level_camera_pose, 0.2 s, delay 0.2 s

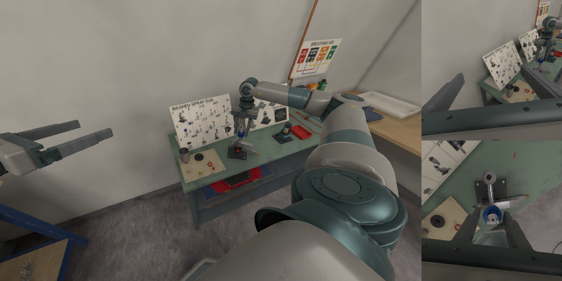R 171 510 607, 1 100 -1, 92 -1 -40, 52. L -346 251 316, 36 28 89, 93 -6 -36, 128. Camera 686, 0 68 73, 100 0 0
R543627402501600499592499460052 L413563329536528589593494464128

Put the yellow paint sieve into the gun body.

R543625402501600499592499460052 L414563329536528589593494464128
